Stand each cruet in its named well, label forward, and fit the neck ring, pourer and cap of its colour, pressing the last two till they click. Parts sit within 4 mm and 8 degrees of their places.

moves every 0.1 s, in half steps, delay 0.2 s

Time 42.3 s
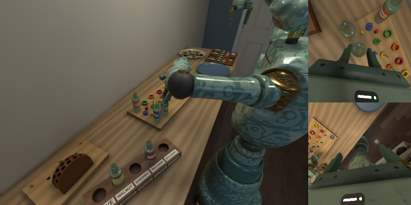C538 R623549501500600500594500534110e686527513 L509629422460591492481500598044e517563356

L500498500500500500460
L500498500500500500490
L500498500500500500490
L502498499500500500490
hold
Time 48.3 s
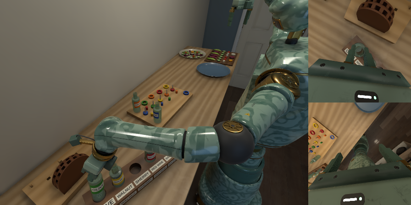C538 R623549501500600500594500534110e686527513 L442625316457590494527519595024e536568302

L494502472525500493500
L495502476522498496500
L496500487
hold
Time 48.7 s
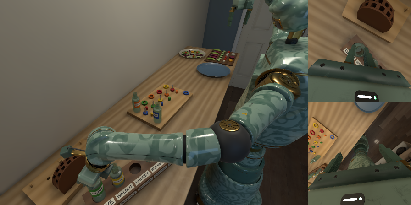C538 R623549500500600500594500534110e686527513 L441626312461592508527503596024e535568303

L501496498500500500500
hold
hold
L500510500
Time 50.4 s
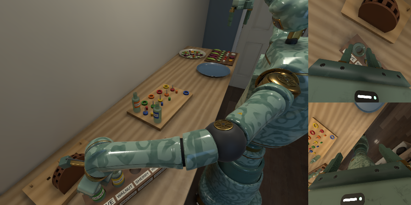C538 R623549501500600500594500534110e686527513 L441630311462592512527499596040e534569305

L539442564497528497500
L551462587496534495500
L558476598496534495500
L559484600498532494500
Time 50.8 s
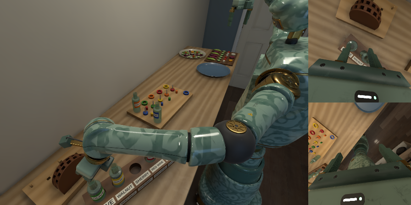C538 R623549501500600500594500534110e686527513 L445617319465592515539500592050e537567301

L559490600498532494500
L559494600496532495500
L559496600496532495500e493488510
L561496601496532495500e488484516
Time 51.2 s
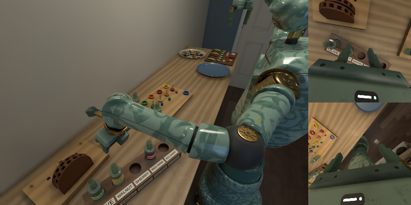C538 R623549501500600500594500534110e686527513 L458613340472594520560500580050e539568299

L561496601496530495500e485482521
L561500601496530495500e480482526
L561498601496530495500e478478531
L560498597497530497500
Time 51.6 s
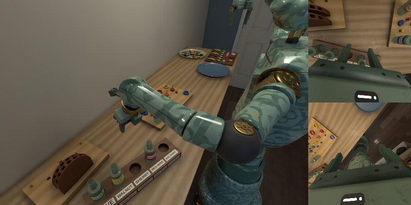C538 R623549501500600500594500534110e686527513 L470612360480595522577501564050e537565301

L560500597497532497500
L560502597495532497500
L558504598495530497500
L558506598495530497500
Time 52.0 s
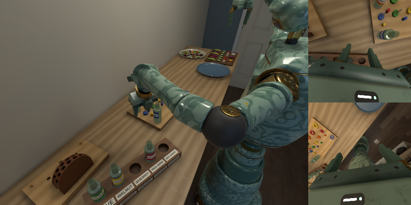C538 R623549501500600500594500534110e686527513 L483612381487597523589501545050e531560309

L554508589495530497500
L548512574498526499500e479480558
L530512550500514500500e487488537
L518510526
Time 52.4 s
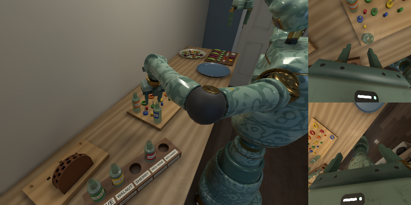C538 R623549501500600500594500534110e686527513 L495613401494598520597501524050e525556322

L509508510
L503506503
hold
hold
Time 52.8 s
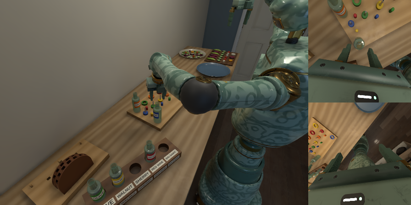C538 R623549501500600500594500534110e686527513 L500616409495598520598502518050e523554328

hold
L500516500500500500497
L500534500
L500550500
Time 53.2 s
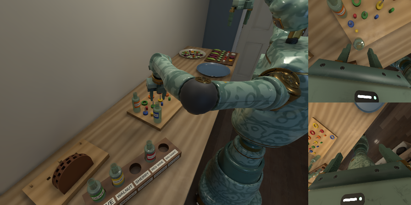C538 R623549501500600500594500534110e686527513 L500616409495598520598501518048e523555328

L500554500
L500542500
L500526500500500500496
L500512500
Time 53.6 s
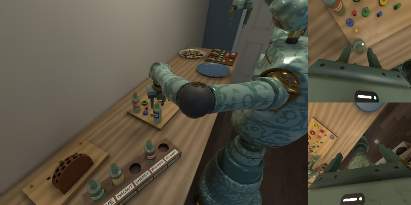C538 R623549501500600500594500534110e686527513 L500627409495598520598501518047e522559329

L502504499
hold
L500500500
L500500500500500500460
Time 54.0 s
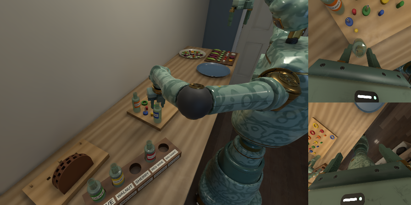C538 R623549501500600500594500534110e686527513 L500629409495598520598501518043e521560330

L500500500500500500460
L500500500500500500490
L499500498500500500490
L499500498500500500490
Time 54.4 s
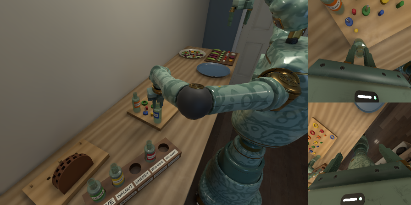C538 R623549501500600500594500534110e686527513 L500629409495598520598501518024e521560330

hold
hold
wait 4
L501486498499496502500
L500472494499492502500
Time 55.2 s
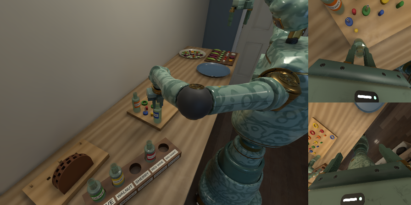C538 R623549501500600500594500534110e686527513 L500629409496598520598500518025e521560329

L500468485501480504500
L501472475501470504500
L504478468499464504500
L504480463497464503500
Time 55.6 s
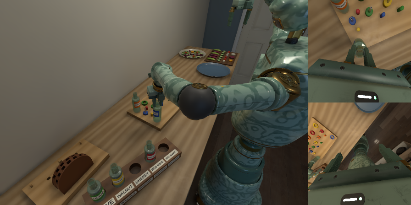C538 R623549501500600500594500534110e686527513 L500625407491598519596503529025e522559327

L505484459497464503500
L505486457497464503500
L505486457497464503500
L505486457497464503500
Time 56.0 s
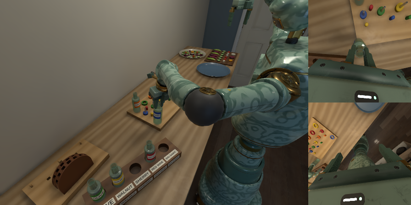C538 R623549501500600500594500534110e686527513 L500621399484598514584506553024e525558321

L504488455497464503500e515496473
L506488455497464503500e514496477
L506488455495464504500
L506490455494466502500
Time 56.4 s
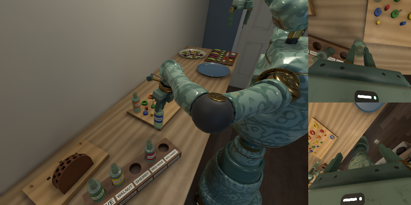C538 R623549501500600500594500534110e686527513 L501618388478597506564510576024e529558314

L506490455496466501500
L506492455496464501500
L507494457494464502500
L507494459494464502500
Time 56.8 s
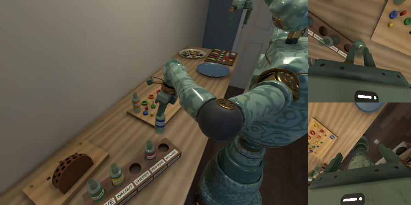C538 R623549501500600500594500534110e686527513 L502616378476597497542514590024e531559309

L507496459494464502500
L506500461494466500500
L507506465496474499500
L506512469498484501500
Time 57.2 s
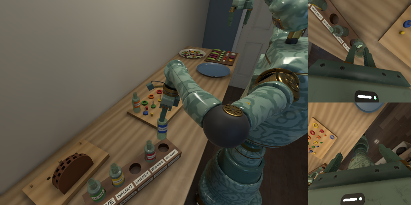C538 R623549501500600500594500534110e686527513 L504616370477596487520517597024e533560307

L505518480498492501500
L502518491
L499516498
L500514500
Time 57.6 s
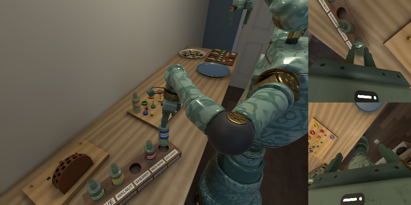C538 R623549500500600500594500534110e686527513 L504619365478596483509519598024e535563304

L502508499
L502502499
hold
hold
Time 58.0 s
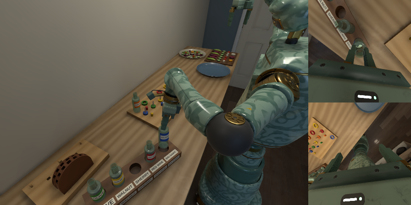C538 R623549501500600500594500534110e686527513 L504622365478596483509519598024e535563304

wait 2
L501504496
L502508491498498501500
L502508493
L501506498
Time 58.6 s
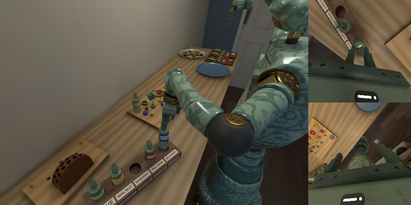C538 R623549501500600500594500534110e686527513 L504622364478596483509519598024e535564304

L502506499
L501506502
L502504506
L502502506502502499500
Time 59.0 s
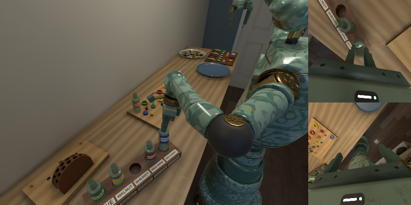C538 R623549501500600500594500534110e686527513 L505624364478596482508520598024e535564304

L501502496512500499500
L498502480524500497500
L498502471527500499500
L499502473523500500500
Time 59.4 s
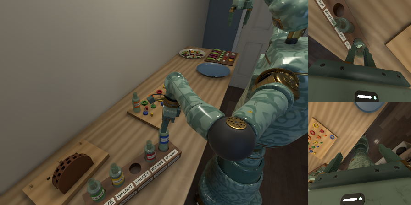C538 R623549501500600500594500534110e686527513 L504625364479597488508514599025e536565302

L500500485513500501500
hold
hold
hold
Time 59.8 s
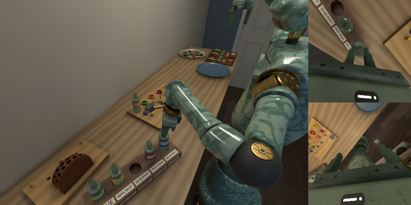C538 R623549500500600500594500534110e686527513 L504626359479598502509500600024e546573293

L501510498
L501520498
L499524498
L500522500
